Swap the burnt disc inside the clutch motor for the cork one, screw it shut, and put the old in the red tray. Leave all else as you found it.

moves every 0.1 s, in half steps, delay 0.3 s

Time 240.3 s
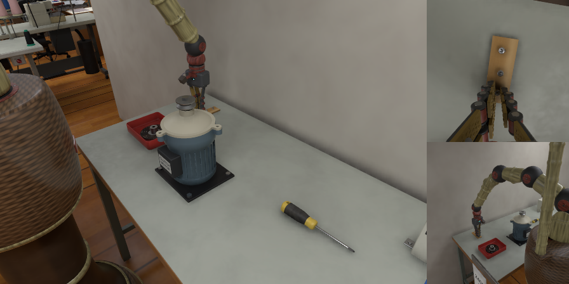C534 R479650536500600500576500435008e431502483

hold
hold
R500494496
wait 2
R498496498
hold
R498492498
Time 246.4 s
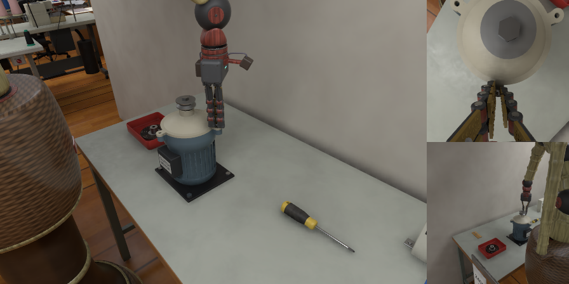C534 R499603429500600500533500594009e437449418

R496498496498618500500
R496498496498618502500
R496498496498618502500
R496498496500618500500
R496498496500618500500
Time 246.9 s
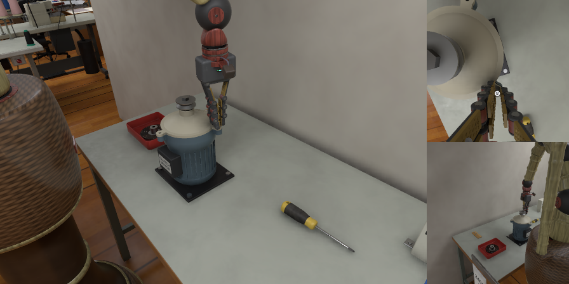C534 R499603429501600500595499531008e436449417

R496496496500618500500
R496496496500618502500
R496496496500618502500
R494498496500618502500
R494498496498618500500
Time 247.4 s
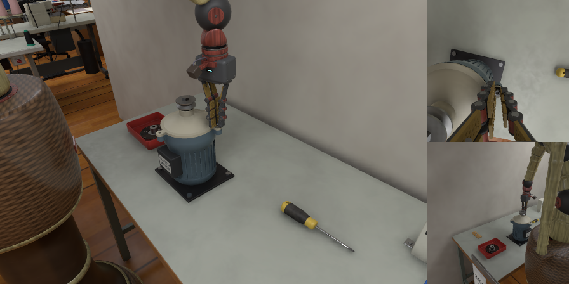C534 R499603429501600501567500426008e436449417

R494496496498618500500
R494496496500616502500
R494496496500618502500
R496496498500618502500
R496496498498618500500
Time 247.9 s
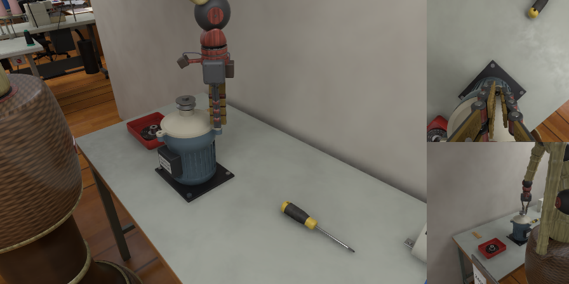C534 R499603429501600500470501405008e436449417

R496498498498618500500
R496496498500618500500
R496496498500618500500
R496496498500618500500
R496496498500618502500
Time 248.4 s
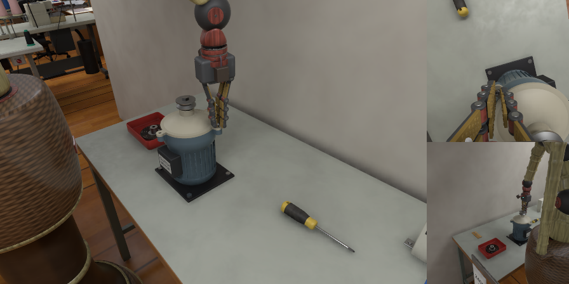C534 R499603429501600500402501478008e436450417

R496496498500618502500
R496496498498610502500
R496494496498570500500
R496490496498528500500
hold
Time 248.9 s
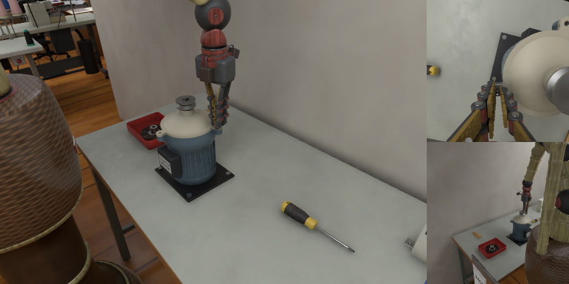C534 R499603429500600501431500572008e436450417

hold
R496490496500500500511
hold
hold
hold
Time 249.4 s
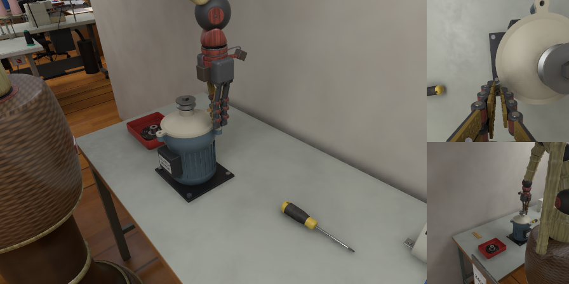C534 R499603429500600500441500581008e436449417

hold
hold
hold
hold
hold
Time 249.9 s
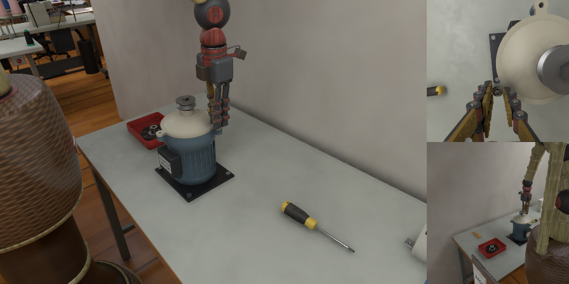C534 R498602428501600500441500581019e435449417

hold
hold
hold
hold
R498472500
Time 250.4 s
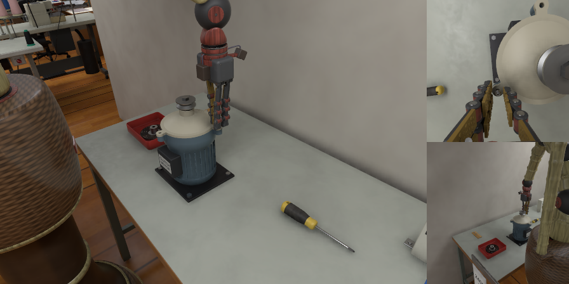C534 R498602429500600500441500581019e435449417

R498450506500496500505
R507438532500476500500
R511448561500452500500
R521466593500430500500
R525488608500416500500
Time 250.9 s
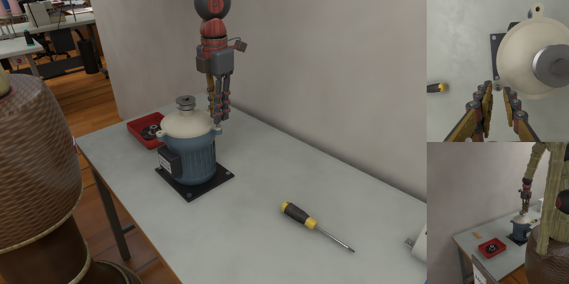C534 R499595431500600500436500577019e432445418

R521504615500410500500
R515512613500410500500
R505522610502410500500
R496530607502412500500
R486540603502414500500
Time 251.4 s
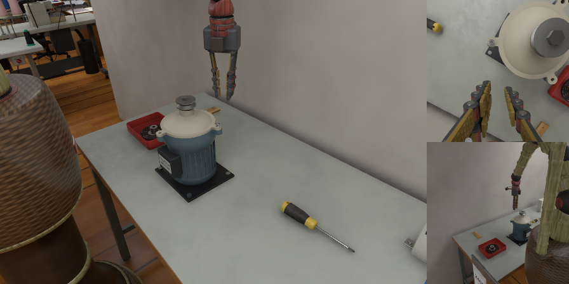C534 R505592457500600499401500516024e433449432

R480550600502416500500
R474556596502418500500
R471558593504420500500
R471558593504422500500
R473558592502422500500
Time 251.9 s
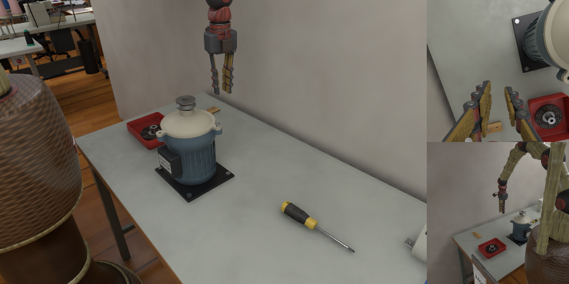C534 R501604485500600499418499443024e436461448

R473560592502420500500
R473560592502420500500
R471558593502422500500
R471556593504422500500
R473556592504420500500
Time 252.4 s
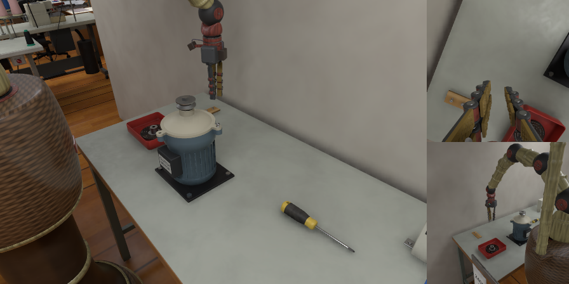C534 R495620509500600499475499403024e436476464

R473558590502420500500
R475556586502426500500
R476552578502434500500
R484546553504454500500
R490540525504474500500
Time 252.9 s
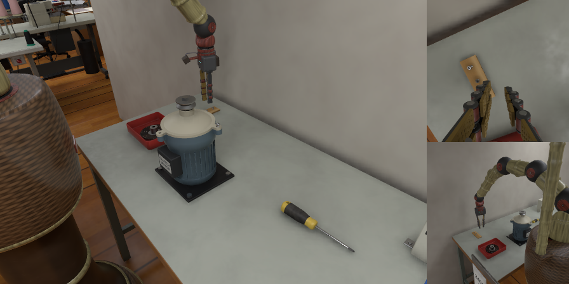C534 R488635534500600499543499410024e433495479

R496524504
R500506498502498498500
hold
hold
hold
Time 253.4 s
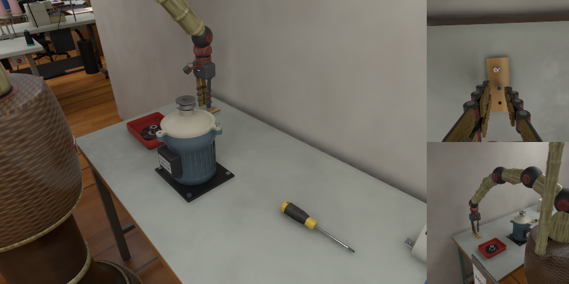C534 R486644542500600500563500422024e431505483

hold
R500496496
R502494494
hold
hold
hold
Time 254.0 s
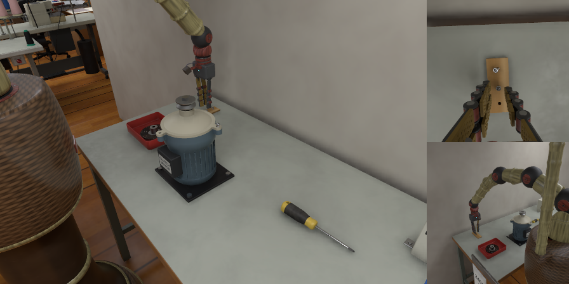C534 R486644542500600500562500422024e431505483

R498508498
R498520498
R498528496
R498522496
R498512496
hold
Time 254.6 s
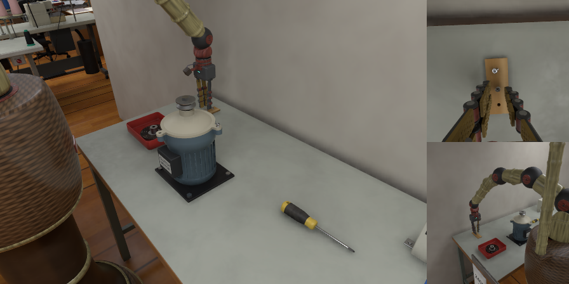C534 R486647541500600500562500422024e432508483

hold
R498494498500500500483
hold
R500496498
hold
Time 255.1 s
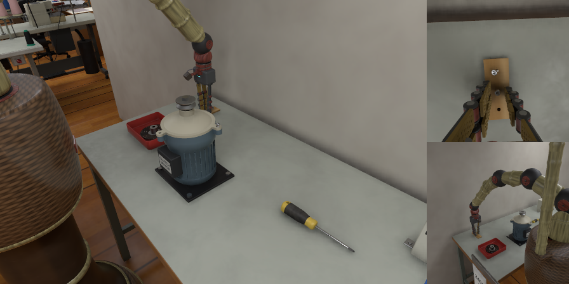C534 R486650541500600500562500422024e432510484

hold
hold
hold
hold
hold
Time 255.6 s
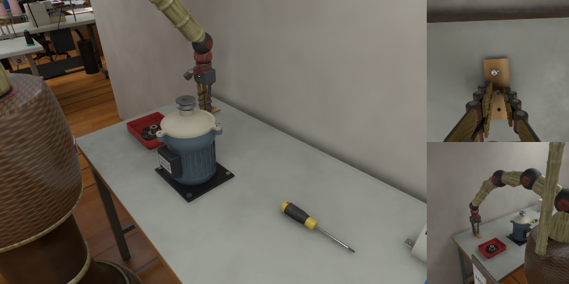C534 R486650541500600500562500422012e432510484

R498496496500500500497
hold
hold
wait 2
R500496498
hold
